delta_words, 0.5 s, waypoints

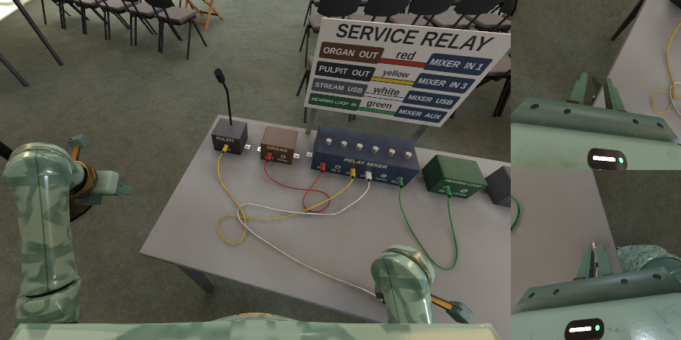R 336 586 56, 41 90 -15, -35 0 -94, 9. L -352 473 300, 1 92 39, 100 -1 -1, 31. Base. Head 0 52. Camera 618, 0 79 61, 100 0 0

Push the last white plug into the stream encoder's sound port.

R right 0 tipaway 0 open 1 L right 1 away 1 B500500500
